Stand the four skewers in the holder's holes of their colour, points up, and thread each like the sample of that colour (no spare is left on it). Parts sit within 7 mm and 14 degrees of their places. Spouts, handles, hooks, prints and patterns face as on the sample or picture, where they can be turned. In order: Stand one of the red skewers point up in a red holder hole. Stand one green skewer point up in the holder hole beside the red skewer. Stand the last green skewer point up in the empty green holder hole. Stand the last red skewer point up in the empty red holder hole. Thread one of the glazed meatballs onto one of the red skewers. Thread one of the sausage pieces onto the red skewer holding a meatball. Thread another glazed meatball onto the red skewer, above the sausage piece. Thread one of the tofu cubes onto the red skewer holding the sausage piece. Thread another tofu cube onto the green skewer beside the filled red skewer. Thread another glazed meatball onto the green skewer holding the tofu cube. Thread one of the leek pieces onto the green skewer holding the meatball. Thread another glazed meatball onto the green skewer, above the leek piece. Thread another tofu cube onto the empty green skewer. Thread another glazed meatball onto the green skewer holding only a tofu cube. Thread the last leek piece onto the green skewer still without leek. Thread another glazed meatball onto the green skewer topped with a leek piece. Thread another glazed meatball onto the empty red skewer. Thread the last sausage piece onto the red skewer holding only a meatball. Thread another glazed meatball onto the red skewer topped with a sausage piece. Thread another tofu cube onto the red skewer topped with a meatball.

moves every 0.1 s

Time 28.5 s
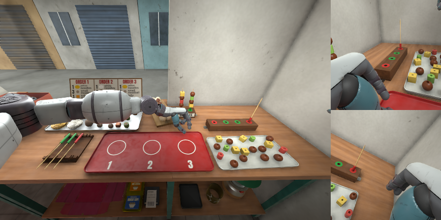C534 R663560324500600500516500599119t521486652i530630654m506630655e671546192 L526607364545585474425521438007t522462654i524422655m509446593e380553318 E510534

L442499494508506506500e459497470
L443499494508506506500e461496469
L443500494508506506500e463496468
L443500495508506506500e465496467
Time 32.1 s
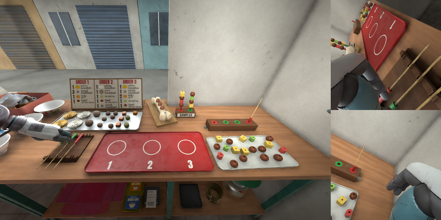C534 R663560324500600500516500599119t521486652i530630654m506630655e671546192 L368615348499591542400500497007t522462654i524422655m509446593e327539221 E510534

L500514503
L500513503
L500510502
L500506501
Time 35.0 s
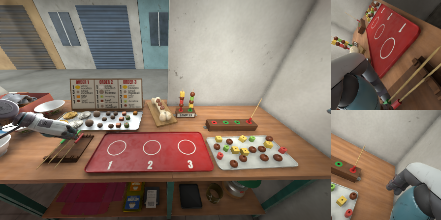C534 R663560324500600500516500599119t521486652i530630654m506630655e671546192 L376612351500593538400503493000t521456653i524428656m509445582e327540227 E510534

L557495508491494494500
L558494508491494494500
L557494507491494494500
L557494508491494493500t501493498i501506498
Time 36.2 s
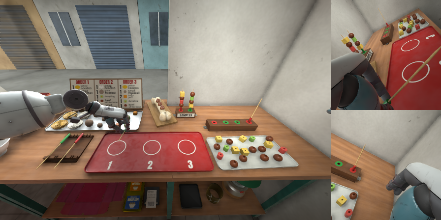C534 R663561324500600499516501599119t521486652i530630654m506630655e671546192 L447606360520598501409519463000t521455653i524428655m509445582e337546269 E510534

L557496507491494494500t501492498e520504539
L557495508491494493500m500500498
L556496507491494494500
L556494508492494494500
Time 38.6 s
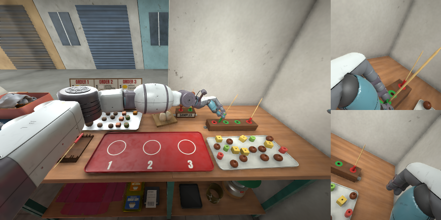C534 R663560324500600499516501599119t521486652i530630654m506630655e671545192 L585594381572557461449504414000t521455653i524428656m509444579e427553337 E510534

L555497517492493494500
L554499516492493494500t502492498
L551501516492493494500
L539506513494494496500
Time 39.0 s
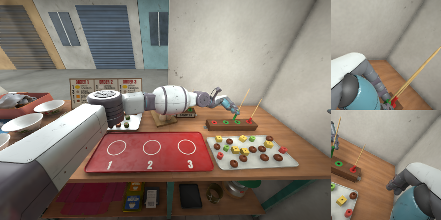C534 R663560324500600499516501599119t521486652i530630654m506630655e671545192 L607593387579546460457497410000t522455653i524428656m509444579e448558339 E510534

L527511510496496497500
L513513507e515506497
L504512504e507503499
L500505502t502493498e501498500
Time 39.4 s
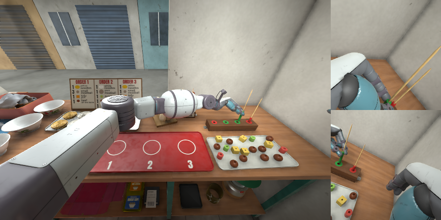C534 R663560324500600499516501599119t521486652i530630654m506630655e671546192 L615596389582542461459495409000t522455653i524428656m509444579e456562338 E510534

L499504500500499500500t501495499i500505498m500500502e499500500
L500500500t501496499m500501504e499499500
Lm500501504
Lt501495499m500501504
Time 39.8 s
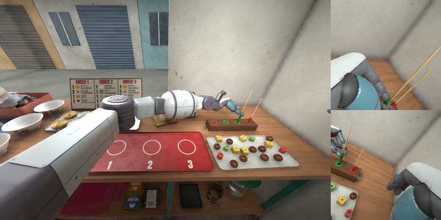C534 R663560324500600500516500599119t521486652i530630654m506630655e671546192 L615597390582542462460495408000t522456654i524428655m509445582e456562338 E510534

L500501500501500500500
L499502499502500500500
L499504499503500500500
L499506500
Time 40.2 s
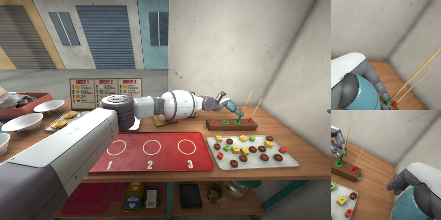C534 R663560324500600500516500599119t521486652i530630654m506630655e671546192 L614598390582543463460497408000t522456654i524428655m509446584e456561338 E510534

L500508499501500500500
L500508500
L500505500
hold
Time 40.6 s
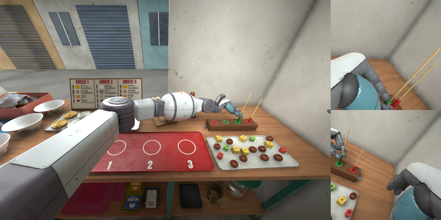C534 R663560324500600500516501599119t521486652i530630654m506630655e671546192 L614601390582543463460498408000t522456654i524428655m509446584e456564337 E510534

hold
L500503500
L500508500
L500514500
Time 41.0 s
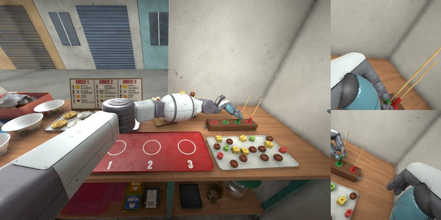C534 R663560324500600500516500599119t521486652i530630654m506630655e671546192 L614603390582543463460498408000t522456654i524428655m509446584e456565337 E510534

L500517500499500499500
L500516500
L500511500
L500505500
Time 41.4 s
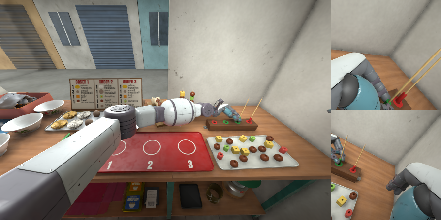C534 R663560324500600500516501599119t521486652i530630654m506630655e671546192 L614608389583542463460498408000t522456654i524428655m509446584e457571336 E510534

hold
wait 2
Lt500497499i500502499
Lt499500500i500501500
Lt500501500i500499500
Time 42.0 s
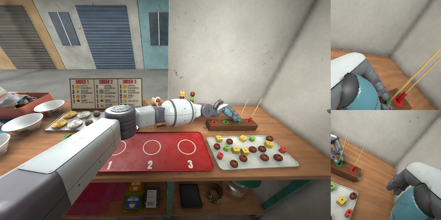C534 R663560324500600500516500599119t521486652i530630654m506630655e671546192 L614609389583542463460498408000t521456654i524427655m509446584e457572336 E510534

hold
Lt500501500i500499500
Lt501501500i500499500
Lt500505500i499495500
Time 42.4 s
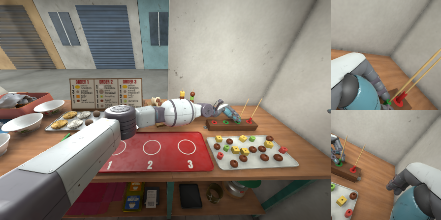C534 R663560324500600500516500599119t521486652i530630654m506630655e671546192 L614609389583542463460498408002t522458654i524426655m509446584e457572336 E510534

Lm500500503
Lm500501504
Li500499500m500502505
Lt500500499m500501504
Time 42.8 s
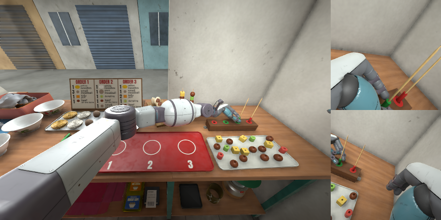C534 R663560324500600500516500599119t521486652i530630654m506630655e671546192 L614609389583542463460498408007t521462654i523422655m509447589e457572336 E510534

hold
Lm500499502
hold
Lm499499502
hold
L498499501
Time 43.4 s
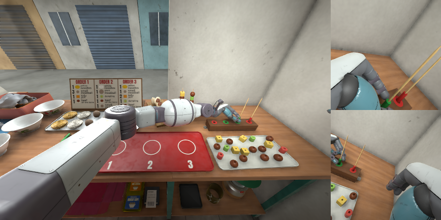C534 R663560324500600500516500599119t521486652i530630654m506630655e671546192 L614609389583542463460498408007t521462653i523422655m508446592e457572336 E510534

L494498503
L485498505
L476497506501501501500e479497502
L465496503503502502500e468495503
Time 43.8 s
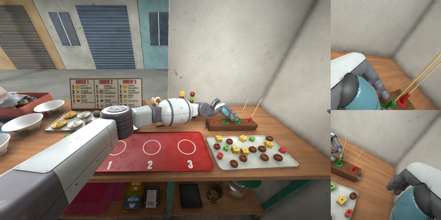C534 R663560324500600500516500599119t521486652i530630654m506630655e671546192 L609608391582543463460498408007t521462653i523422655m508446593e452572336 E510534

L456495498505503503500e457492502
L449498490507505505500e448492500
L446497486508506505500e445491498
L445499483509507506500e445491496
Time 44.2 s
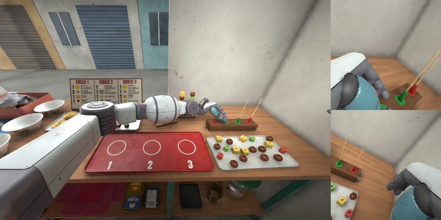C534 R663561324500600500516500599119t521486652i530630654m506630655e671546192 L590607388578551463455504411007t521462653i523422655m508446593e433567336 E510534

L445499482509507506500
L445498483509507506500
L444498483509507506500e448494487
L444499483509507506500
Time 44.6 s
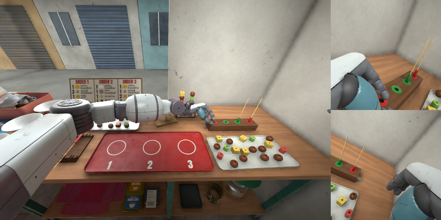C534 R663560324499600500516500599119t521486652i530630654m506630655e671546192 L568607381570562464448511416007t521462653i523422655m508446593e412563332 E510534

L444499482509507507500
L445500483508507507500e452496481
L445499485508507506500e453496479
L444499488509507506500e454497477
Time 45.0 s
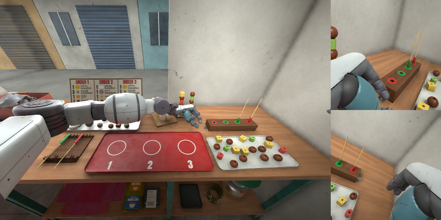C534 R663561324500600500516500599119t521486652i530630654m506630655e671546192 L545607375562572467440516422007t521462653i523422655m508446593e392560325 E510534

L443500489509507506500e455497475
L442499491508507507500
L443499492508507507500
L443500492509507506500
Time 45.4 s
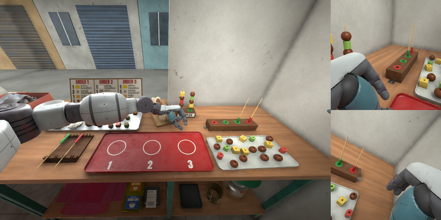C534 R663560324500600500516500599119t521486652i530630654m506630655e671546192 L522607371552580472432520430007t521462653i523422655m508446593e375559314 E510534

L443500491509507506500e463497470
L442500492509507506500e464493469
L443499492508507506500e465491468
L443500491508506507500
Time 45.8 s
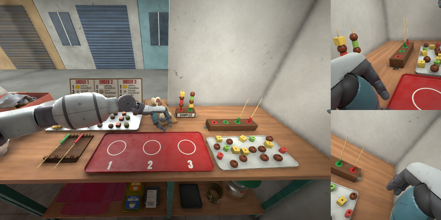C534 R663560324500600500516500599119t521486652i530630654m506630655e671546192 L499608367544587479424523439007t521462653i523422655m508446593e360557302 E510534

L443500491509506507500
L442500492509507507500
L442500492508507506500
L442500492508507506500e474490464
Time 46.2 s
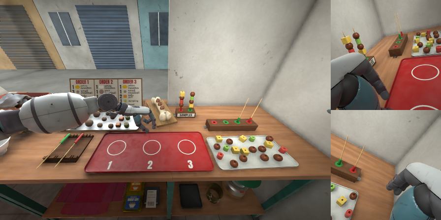C534 R663560324500600500516500599119t521486652i530630654m506630655e671546192 L479608365535593486418523447007t521462653i523422655m508446593e348555287 E510534

L442500491509506506500
L443499492509506507500
L443500491508506507500
L443500492508507507500
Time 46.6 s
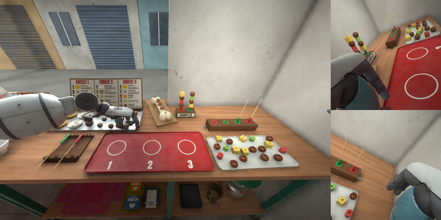C534 R663560324500600500516500599119t521486652i530630654m506630655e671546192 L453608361526597496412522458007t521462653i523422655m508446593e339551272 E510534

L442501491509507506500
L442500492509506506500
L443501491509506506500
L443500491508506507500
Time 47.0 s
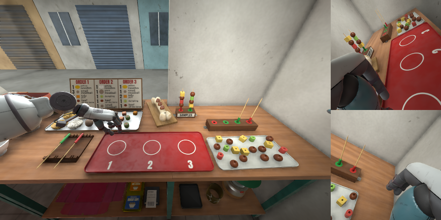C534 R663560324500600500516500599119t521486652i530630654m506630655e671546192 L430608357518598507407519468007t521462653i523422655m508446593e333546256 E510534

L443501491508506507500
L443500492509506506500
L443501492509506506500
L443501491508506507500e493491468
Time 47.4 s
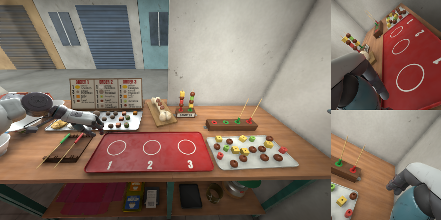C534 R663561324500600500516500599119t521486652i530630654m506630655e671546192 L406608354511598519403515479007t521462653i523422655m508446593e329541241 E510534

L442501491508506507500e495493470
L443501491509506506500e496494469
L443501491509506506500
L443502491508506506500
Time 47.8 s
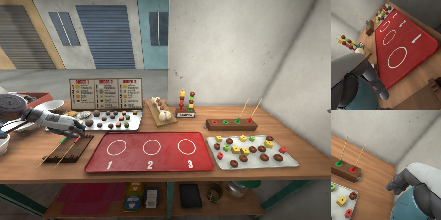C534 R663560324500600500516500599119t521486652i530630654m506630655e671546192 L383608350505595530401509488007t521462653i523422655m508446593e327537229 E510534

L443501492508506507500
L448504493508505506500
L457508495507504505500
L471511498504503504500
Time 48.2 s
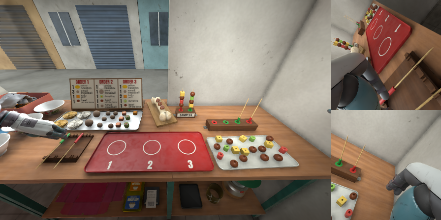C534 R663560324500600500516500599119t521486652i530630654m506630655e671546192 L362610348500592540400502496007t521462653i523422655m508446593e327535221 E510534

L485511500502501502500
L495508501
L499504501
L500501500500500501500
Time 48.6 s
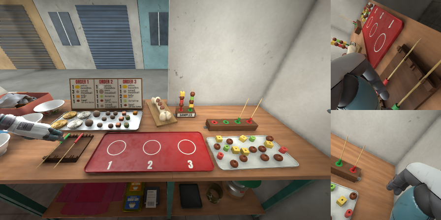C534 R663560324500600500516501599119t521486652i530630654m506630655e671546192 L358613348500591542400501497007t521462653i523422655m508446593e327535220 E510534

hold
hold
L500503501
L499508502
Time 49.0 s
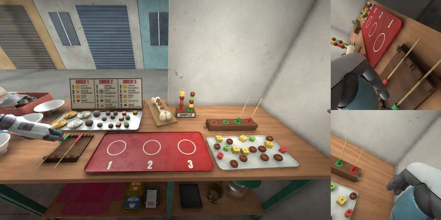C534 R663560324500600500516500599119t521486652i530630654m506630655e671546192 L358613348499591542400500497007t521462653i523422655m508446593e327535221 E510534

L499513503
L499515503
L500514503
L500511502
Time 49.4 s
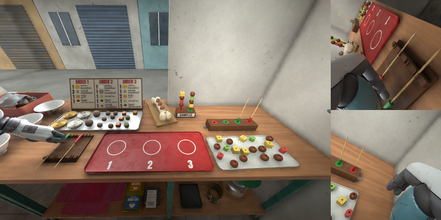C534 R663560324500600500516501599119t521486652i530630654m506630655e671546192 L358618349499591542400500497007t521462653i523422655m508446593e327536223 E510534

hold
hold
L500501500
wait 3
Lt500497500i501504500
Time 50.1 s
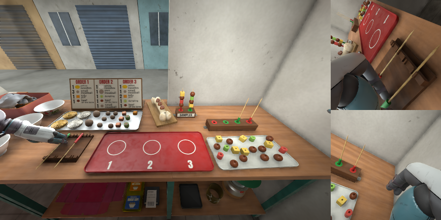C534 R663560324500600500516500599119t521486652i530630654m506630655e671546192 L358620349499591542400500497007t521462653i523422655m508446593e327536223 E510534

Lt500496500i501506500
Lt500496500i501506500
Lt500496500i501507499
Lt500496500i501507499
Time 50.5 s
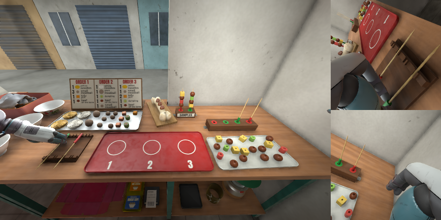C534 R663560324500600500516500599119t521486652i530630654m506630655e671546192 L358620349499591542400500497001t522458653i524427655m508446593e327536223 E510534

Lt500501500i501506500
Lt500498499i500503499
Lt501494498i501505498m500500498
Lt501491498i501506497m501501496
